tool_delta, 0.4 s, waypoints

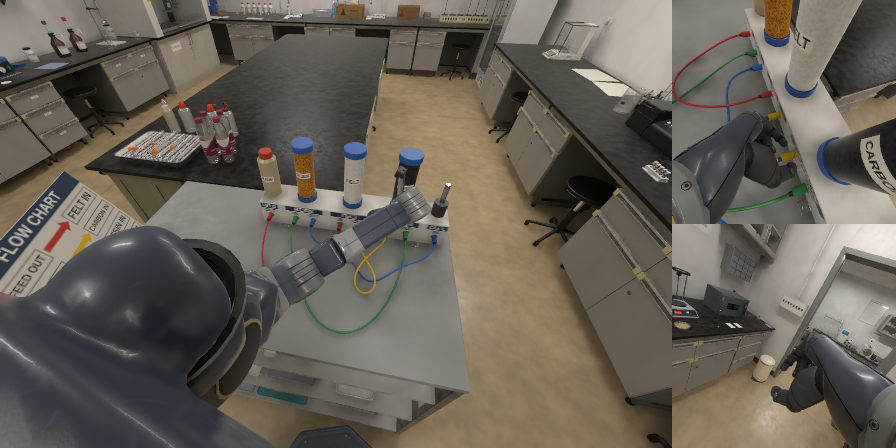R 524 430 -292, 35 84 -42, 17 -50 -85, 15, tips 15 26 124, 15 69 126, 7 43 74, -10 40 66, -22 39 59. L 161 590 576, 44 77 47, 90 -38 -23, 15, tips 15 -26 124, 15 -69 125, 6 -43 74, -10 -40 65, -21 -39 59. Base. Head 39 46. Camera 691, 0 72 69, 100 0 0

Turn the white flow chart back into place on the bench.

R501501501500500500499t499500500i500500500m499500499r500500499l500500500 L499501500500500500501t500500501i500501500m499500499r500500500l500500499 B494511544
